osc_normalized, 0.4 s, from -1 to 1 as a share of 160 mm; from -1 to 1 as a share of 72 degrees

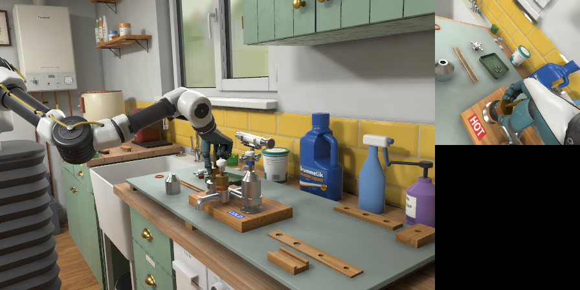R 507 -532 150, 0 0 -100, 95 32 0, 30, tips 15 23 124, 24 67 125, 6 68 125, -10 42 56, -22 42 51. Base. Camera -172 -1388 416, 62 76 -18, 77 -64 -4

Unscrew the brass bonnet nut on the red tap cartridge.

[-0.002, -0.002, 0.003, 0.001, 0.001, -0.202, 0.15, 0.002, -0.078, 0.009, 0.004, 0.055, 0.005, 0.000, 0.052, 0.006, 0.000, 0.000, 0.000, 0.000, 0.000, 0.000, 0.000, 0.000, 0.000]
